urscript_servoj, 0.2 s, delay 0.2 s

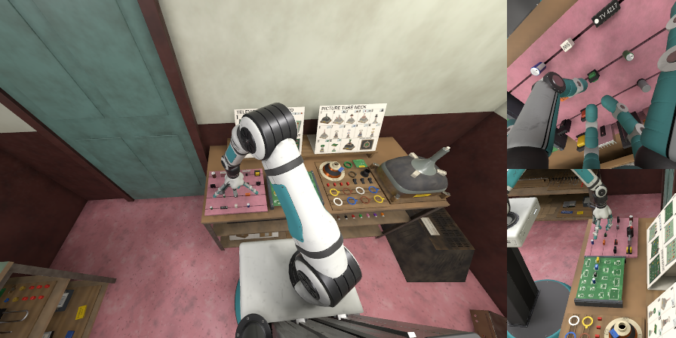R joints -29 42 107 0 30 29, 504 242 90, 0 -1 -100, 100 1 0, 29, tips 0 -22 146, 113 -37 129, 13 18 146, -13 18 146, -112 -37 129. Torso joints 671. Base. Camera 17 183 909, 61 -5 -79, -8 -100 0
servoj([-0.5000, 0.7415, 1.8714, -0.0083, 0.5292, 0.4979])
rq_move(209)
set_thumb([0.000, -0.022, 0.146])
set_index([0.113, -0.037, 0.129])
set_middle([0.013, 0.018, 0.146])
set_ring([-0.013, 0.018, 0.146])
set_little([-0.112, -0.037, 0.129])
set_torso([0.671])
set_base([0.000, 0.000, 0.0000])

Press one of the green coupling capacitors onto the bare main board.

servoj([-0.6059, 0.8757, 1.7134, 0.0046, 0.5492, 0.6022])
rq_move(208)
set_thumb([0.000, -0.023, 0.146])
set_index([0.112, -0.037, 0.130])
set_little([-0.112, -0.036, 0.129])
